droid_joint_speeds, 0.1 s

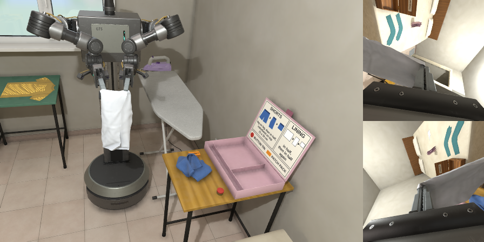R joints 108 11 -112 118 -71 -64 100, 620 -52 495, 92 21 -33, -34 0 -94, 2. L joints 109 10 -115 118 -68 -63 101, 620 49 495, 92 -21 -33, 34 0 94, 2. Torso joints 945. Base. Camera 1767 -26 1049, -81 26 -53, 25 96 9

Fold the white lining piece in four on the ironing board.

[-0.01, -0.05, 0.01, -0.03, -0.04, 0.00, 0.04, 0.99, -0.01, 0.05, -0.01, 0.02, 0.06, -0.02, -0.07, 1.00, 0.000, 0.000, 0.000, -0.09]
